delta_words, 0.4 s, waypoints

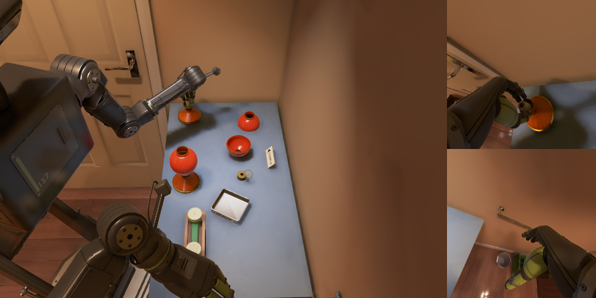R -43 666 241, 0 100 0, 96 0 -29, 96, tips 15 -12 123, 21 106 124, 4 106 125, -13 107 122, -28 104 102. L -140 957 1112, 0 100 2, 54 1 -84, 27, tips 15 -26 125, 24 -68 125, 6 -68 126, -10 -40 65, -21 -39 58. Base. Camera 1054, 1 75 66, 100 -1 0

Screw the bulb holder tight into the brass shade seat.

R left 1 L left 1 down 1 ccw 1 tipleft 1 close 4t500496500i500503500m500504500r500500500l500500500 B500500500
